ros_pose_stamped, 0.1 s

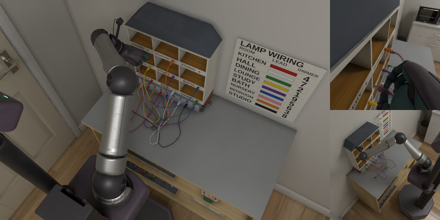R 625 234 304, 50 0 -86, 0 -100 0, 0, tips 18 35 106, 19 56 108, 6 45 62, -10 43 56, -23 42 50. Base. Camera -88 -370 1327, 43 30 -85, 51 -86 -5
pose: {position: {x: 0.6247, y: 0.2337, z: 0.3041}, orientation: {x: -0.966, y: -0.002, z: -0.260, w: 0.000}}
gripper: {position: 0.0004}
thumb: {thumb_x: 0.0179, thumb_y: 0.0350, thumb_z: 0.1061}
index: {index_x: 0.0185, index_y: 0.0558, index_z: 0.1081}
middle: {middle_x: 0.0064, middle_y: 0.0449, middle_z: 0.0621}
ring: {ring_x: -0.0103, ring_y: 0.0429, ring_z: 0.0558}
little: {little_x: -0.0226, little_y: 0.0417, little_z: 0.0503}
base: {forward: 0.0000, left: 0.0000, turn_left: 0.000}

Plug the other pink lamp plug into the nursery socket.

pose: {position: {x: 0.6368, y: 0.2320, z: 0.3006}, orientation: {x: -0.966, y: -0.010, z: -0.260, w: 0.002}}
gripper: {position: 0.0000}
thumb: {thumb_x: 0.0194, thumb_y: 0.0434, thumb_z: 0.1020}
index: {index_x: 0.0198, index_y: 0.0477, index_z: 0.1030}
middle: {middle_x: 0.0063, middle_y: 0.0449, middle_z: 0.0620}
ring: {ring_x: -0.0105, ring_y: 0.0429, ring_z: 0.0559}
little: {little_x: -0.0223, little_y: 0.0417, little_z: 0.0502}
